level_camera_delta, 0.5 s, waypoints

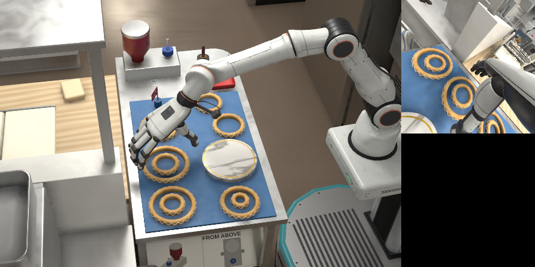R -87 1398 1281, 0 100 0, -87 0 -48, 136, tips 21 -31 165, 30 164 167, 6 166 168, -18 166 162, -40 163 134. Base. Camera 2384, 1 71 70, 100 -1 0

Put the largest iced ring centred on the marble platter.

R497554504500500501500t500500500i500500500m500500500r500500499l500500500 B500500500
